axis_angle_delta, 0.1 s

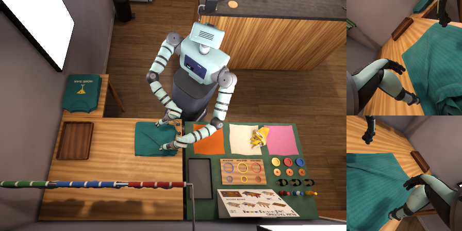R 482 58 118, 0 0 -100, 82 -57 1, 70, tips 13 -2 104, 17 81 105, 3 80 105. L 597 198 116, 0 0 -100, -76 64 0, 70, tips 13 2 104, 18 -80 105, 3 -81 105. Base. Camera 823 374 1495, -31 -21 -93, -65 76 4

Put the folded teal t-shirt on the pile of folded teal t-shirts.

right position: 0.5 -0.6 -0.2; rotation: 0.77 0.63 -0.01 0.5; gripper: 7.0; thumb: 0.0 0.0 0.0; index: 0.0 0.0 0.0; middle: 0.0 0.0 0.0
left position: 0.5 -0.6 -0.2; rotation: 0.83 0.55 -0.02 0.5; gripper: 7.0; thumb: 0.0 0.0 0.0; index: 0.0 0.0 0.0; middle: 0.0 0.0 0.0
base: -0.7 1.6 -1.2
